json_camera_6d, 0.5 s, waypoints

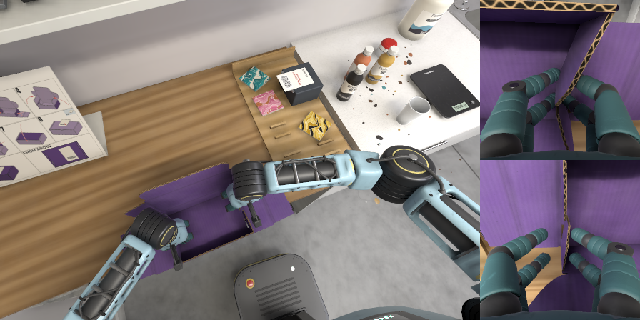R 3 110 680, -7 31 95, -93 33 -17, 27, tips 18 -22 130, 19 21 130, -19 21 130, -19 -21 130. L -181 225 686, -1 38 92, -92 36 -16, 0, tips 19 8 130, 19 -6 130, -19 -7 130, -19 8 130. Base. Camera 1638, 1 -39 -92
{"right": {"position": [0.003, 0.110, 0.680], "rotation": [0.368, 0.892, -0.261, -0.927, 0.331, -0.174], "gripper": 0.027, "thumb": [0.018, -0.022, 0.130], "index": [0.019, 0.021, 0.130], "middle": [-0.019, 0.021, 0.130], "ring": [-0.019, -0.021, 0.130]}, "left": {"position": [-0.181, 0.225, 0.686], "rotation": [0.394, 0.851, -0.347, -0.919, 0.360, -0.162], "gripper": 0.000, "thumb": [0.019, 0.008, 0.130], "index": [0.019, -0.006, 0.130], "middle": [-0.019, -0.007, 0.130], "ring": [-0.019, 0.008, 0.130]}, "base": [0.000, 0.000, 0.000]}

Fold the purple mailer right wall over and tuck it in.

{"right": {"position": [0.035, 0.096, 0.653], "rotation": [0.266, 0.923, -0.279, -0.911, 0.146, -0.385], "gripper": 0.063, "thumb": [0.018, -0.039, 0.131], "index": [0.019, 0.040, 0.131], "middle": [-0.019, 0.039, 0.131], "ring": [-0.019, -0.039, 0.131]}, "left": {"position": [-0.182, 0.229, 0.697], "rotation": [0.395, 0.849, -0.352, -0.919, 0.360, -0.162], "gripper": 0.000, "thumb": [0.019, 0.000, 0.127], "index": [0.019, 0.005, 0.125], "middle": [-0.019, 0.005, 0.126], "ring": [-0.019, -0.005, 0.126]}, "base": [0.000, 0.000, 0.000]}
